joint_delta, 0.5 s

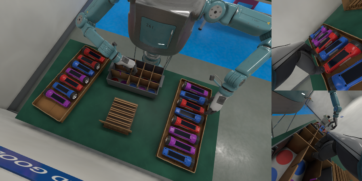R joints 37 44 -48 122 79 -63 -37, 349 -78 870, 0 18 -98, -2 98 18, 8, tips 15 36 124, 21 59 125, 4 59 125. L joints 37 91 -53 118 53 -38 44, 434 420 884, 0 -1 -100, -100 3 0, 27, tips 15 -18 124, 15 -76 125, 6 -44 74. Torso joints 292. Base. Camera 776 65 1642, -37 -8 -93, -33 94 5

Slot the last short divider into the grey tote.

R509502505510505492513504t500498500i500502500m500502500 L500500500500500500500501t500500500i500500500m500500500 B500500500
